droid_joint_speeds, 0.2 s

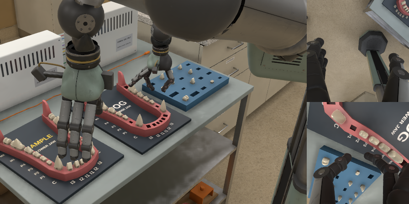R joints 40 68 -71 103 -65 -22 115, 387 -391 98, 0 1 -100, 100 3 0, 25, tips 0 -22 145, 23 102 129, 0 21 147, -23 99 132. L joints 133 60 -128 126 -78 17 -119, 425 317 403, 0 0 -100, 0 -100 0, 126, tips 0 76 145, 23 -74 147, 0 -74 147, -23 -74 147. Torso joints 902. Base. Camera 203 929 882, 13 -83 -54, -98 -18 5

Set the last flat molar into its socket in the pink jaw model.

[-0.30, 0.37, 0.02, 0.32, 0.29, -0.01, 0.61, 0.80, 0.000, 0.000, 0.000, 0.000, 0.000, 0.000, 0.000, 0.000, 0.000, 0.000, 0.003, -0.005, 0.00, 0.00, 0.00, 0.00, 0.00, 0.00, 0.00, 0.00, 0.000, 0.000, 0.000, 0.000, 0.000, 0.000, 0.000, 0.000, 0.000, 0.000, 0.000, 0.000, 0.000, 0.000, 0.000, 0.00]
